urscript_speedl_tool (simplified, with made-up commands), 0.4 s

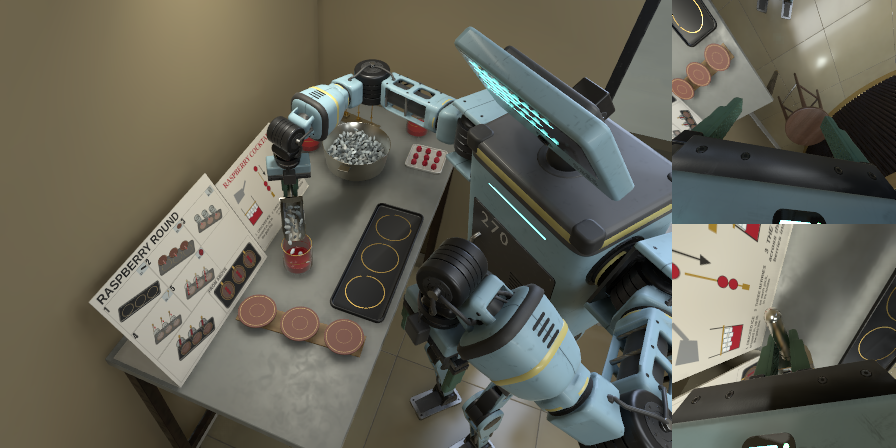R -114 951 996, -1 100 9, 99 0 13, 15. L 154 722 390, 0 100 0, 43 0 -90, 110. Base. Camera 1970, 1 74 68, 100 -1 0

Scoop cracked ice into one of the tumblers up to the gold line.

right: speedl(in_tool([-0.016, -0.001, -0.018, -0.01, 0.22, 0.00]), a=5)
right: rq_move(255)
left: speedl(in_tool([0.000, 0.000, 0.000, 0.00, 0.00, 0.00]), a=5)
left: rq_move(0)
set_base([0.000, 0.000, 0.000])
